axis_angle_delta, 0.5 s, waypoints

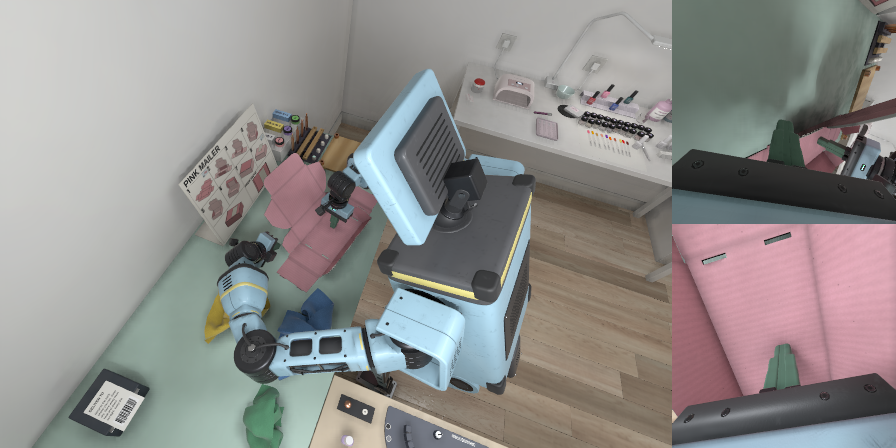R 453 -101 15, 0 10 -99, 100 -5 0, 0. L 564 102 35, 1 -70 -71, -9 -71 70, 0. Base. Camera 145 529 1037, 24 -51 -82, -85 -52 8

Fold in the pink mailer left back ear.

right position: 0.0 -0.1 -1.5; rotation: 0.65 0.74 -0.17 0.5
left position: -7.7 -4.7 0.0; rotation: 0.40 -0.91 0.09 11.4; gripper: 0.0
base: 0.0 0.0 0.0
